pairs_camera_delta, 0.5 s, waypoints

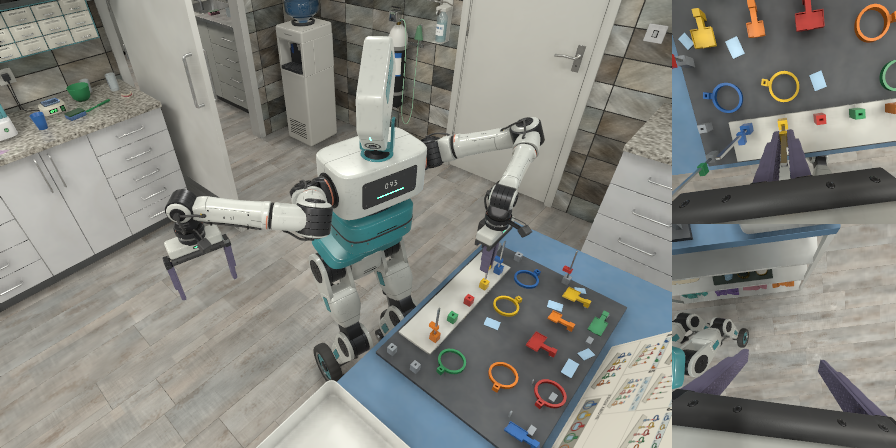R -338 158 1155, 5 77 64, -86 35 -36, 128. L 456 127 1319, 5 77 64, -70 48 -52, 13. Base. Camera 1079, -5 -77 -64

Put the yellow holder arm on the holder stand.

R: position x=+0 y=+0 z=+0 | L: position x=+3 y=+10 z=+9 rotation rx=+0.3 ry=-0.4 rz=+0.4 grip=-13
